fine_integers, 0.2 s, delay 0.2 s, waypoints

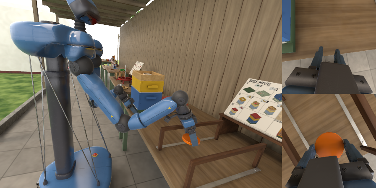R 636 -418 846, 41 -8 -91, -19 -98 0, 86. L 420 24 780, 64 -8 -77, -13 -99 0, 36. Base. Camera 244 -929 1227, 20 94 -29, 98 -18 9
63635,-41849,84618,30143,-2864,6631,8569,41960,2386,78040,29085,-1839,10543,3577,0,0,0

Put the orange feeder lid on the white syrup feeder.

71183,-34861,90807,30483,-1410,6792,7592,41893,2345,78099,29082,-1796,10539,3577,-1,-45,-1
